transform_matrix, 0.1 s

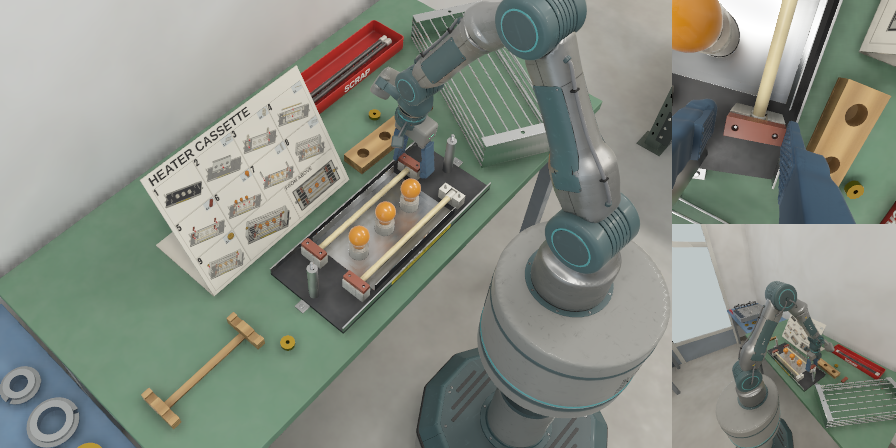R 502 -38 52, 12 0 -99, 99 3 12, 64. Base. Camera -171 858 1347, 41 -41 -82, -72 -69 -2
matrix: -0.025 0.992 0.124 0.502 1.000 0.025 -0.001 -0.038 -0.004 0.124 -0.992 0.052; gripper: 0.064
base: 0.000 0.000 0.000

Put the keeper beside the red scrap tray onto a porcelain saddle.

matrix: -0.024 0.992 0.122 0.503 1.000 0.024 0.000 -0.038 -0.003 0.122 -0.993 0.055
